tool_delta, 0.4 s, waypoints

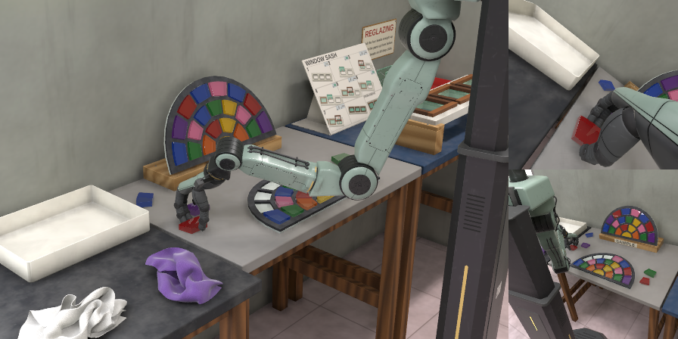R -163 905 1790, 0 100 0, -72 0 69, 45, tips 20 23 149, 31 87 151, 9 87 151, -13 48 80. Base. Camera 927, 0 39 92, 100 -1 0

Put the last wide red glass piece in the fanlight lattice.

R500500485500500500483t501514497i499493498m500493498r500500496 B500500500
